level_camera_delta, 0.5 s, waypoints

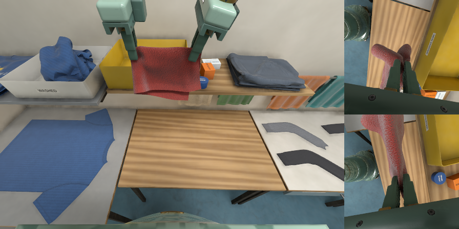R 53 151 338, -25 95 18, 1 -19 98, 8. L -98 150 345, 0 98 17, 2 -17 98, 7. Base. Head 0 48. Camera 816, 0 74 67, 100 0 0

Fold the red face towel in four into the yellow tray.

R500492501500499500498 L500492500500499499497
